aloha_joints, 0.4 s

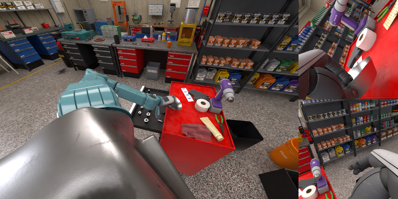R joints 64 45 -43 117 -115 64 -99, 486 -89 410, 5 77 -64, 100 -4 3, 96, tips 15 -12 123, 21 106 124, 4 106 125. L joints -7 74 -29 119 -12 -45 70, 414 419 99, 35 30 -89, -94 12 -33, 0, tips 16 -41 123, 20 -53 124, 5 -56 125. Torso joints 546. Camera 58 71 622, 36 62 -70, 86 -50 0
[-0.117, 1.294, -0.512, 2.073, -0.211, -0.786, 1.216, 0.00, 0.016, -0.041, 0.123, 0.020, -0.053, 0.124, 0.005, -0.056, 0.125, 1.109, 0.793, -0.756, 2.048, -2.015, 1.118, -1.728, 1.00, 0.015, -0.012, 0.123, 0.021, 0.106, 0.124, 0.004, 0.106, 0.125, 0.546]

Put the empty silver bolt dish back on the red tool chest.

[-0.211, 0.923, -0.406, 1.844, -0.740, -0.614, 1.589, 0.00, 0.017, -0.055, 0.117, 0.020, -0.043, 0.119, 0.005, -0.048, 0.121, 1.108, 0.793, -0.756, 2.048, -2.015, 1.118, -1.728, 1.00, 0.015, -0.012, 0.123, 0.021, 0.106, 0.124, 0.004, 0.106, 0.125, 0.546]
